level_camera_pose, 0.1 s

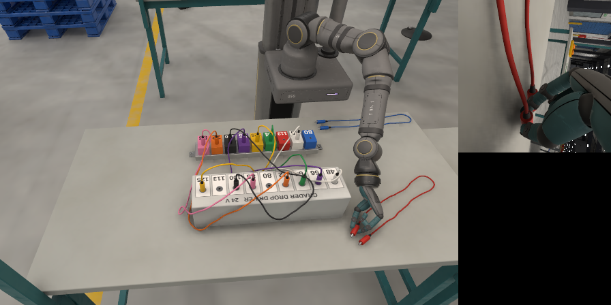R 340 733 418, -57 69 -44, 57 -4 -82, 0, tips 9 30 103, 19 48 105, 5 37 57. Base. Camera 748, -1 72 69, 100 1 0
R585683355443569456557496418000t500500500i500500500m500500500 B500500500

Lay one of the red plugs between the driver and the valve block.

R585684355442570458557498418000t506515494i498483492m500500499
